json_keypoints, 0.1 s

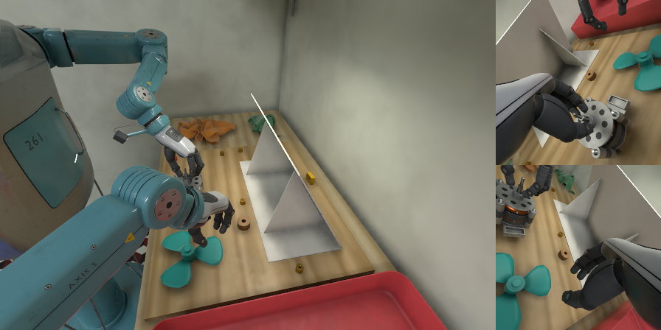R 473 -225 140, 0 0 -100, 75 66 0, 31, tips 15 24 125, 24 70 125, 7 70 126. L 418 2 128, 1 2 -100, -90 43 0, 20, tips 15 -29 125, 24 -62 125, 5 -65 126. Base. Camera 482 -544 547, 16 79 -60, 98 -20 1
{"right": {"points": [473.6, -224.6, 259.9, 453.8, -241.8, 140.0, 492.5, -207.7, 139.8], "thumb": [15.3, 23.6, 124.5], "index": [24.0, 70.2, 125.3], "middle": [6.6, 70.0, 125.6]}, "left": {"points": [416.9, -0.9, 247.9, 399.7, 10.2, 128.0, 435.7, -6.7, 127.8], "thumb": [15.3, -28.9, 124.7], "index": [24.0, -62.3, 125.3], "middle": [5.3, -65.0, 126.0]}, "base": [0.0, 0.0, 0.000]}

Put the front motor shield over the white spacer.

{"right": {"points": [496.3, -179.3, 245.6, 479.8, -199.3, 125.6, 512.5, -159.1, 125.6], "thumb": [15.4, 23.7, 124.6], "index": [24.0, 70.1, 125.3], "middle": [6.6, 70.3, 125.6]}, "left": {"points": [417.9, 24.7, 274.1, 394.7, 38.7, 154.3, 442.5, 16.1, 154.0], "thumb": [15.3, -22.3, 124.8], "index": [24.0, -70.9, 125.3], "middle": [5.8, -71.1, 125.6]}, "base": [0.0, -0.1, 0.000]}
